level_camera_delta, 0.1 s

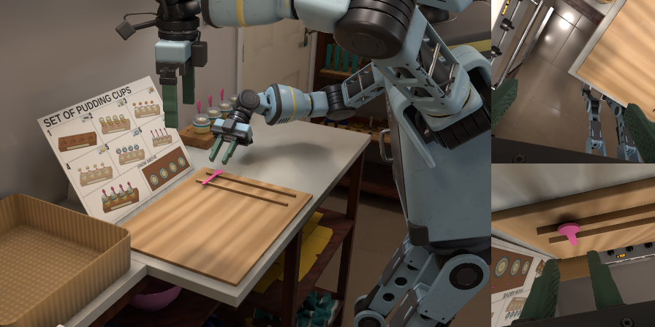R -63 638 1375, -37 53 -77, 90 1 -43, 30. L -104 305 857, 0 100 0, 13 0 99, 110. Base. Camera 1560, 1 43 90, 100 -2 0

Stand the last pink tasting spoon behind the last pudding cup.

R501501497498502501500 L500500500 B500500500
